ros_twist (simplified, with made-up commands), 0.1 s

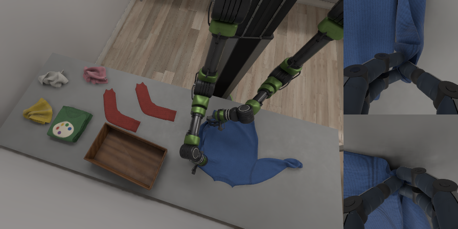R 581 -256 816, 0 0 -100, -34 -94 0, 0, tips 0 -8 145, 12 4 147, -12 3 146. L 354 -172 888, 3 -26 -97, -24 -94 24, 0, tips 0 7 145, 12 -4 146, -12 -4 146. Base. Camera 653 -410 1835, -34 -1 -94, -4 100 1

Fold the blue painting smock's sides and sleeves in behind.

right_twist: {linear: {x: 0.017, y: -0.036, z: -0.015}, angular: {x: 0.01, y: 0.01, z: 0.07}}
right_gripper: {position: 0.000}
right_thumb: {thumb_x: 0.000, thumb_y: 0.000, thumb_z: 0.000}
right_index: {index_x: 0.000, index_y: 0.000, index_z: 0.000}
right_middle: {middle_x: 0.000, middle_y: 0.000, middle_z: 0.000}
left_twist: {linear: {x: 0.000, y: 0.000, z: 0.000}, angular: {x: 0.00, y: 0.00, z: 0.00}}
left_gripper: {position: 0.000}
left_thumb: {thumb_x: 0.000, thumb_y: 0.000, thumb_z: 0.000}
left_index: {index_x: 0.000, index_y: 0.000, index_z: 0.000}
left_middle: {middle_x: 0.000, middle_y: 0.000, middle_z: 0.000}
cmd_vel: {linear: {x: 0.000, y: 0.000}, angular: {z: 0.00}}
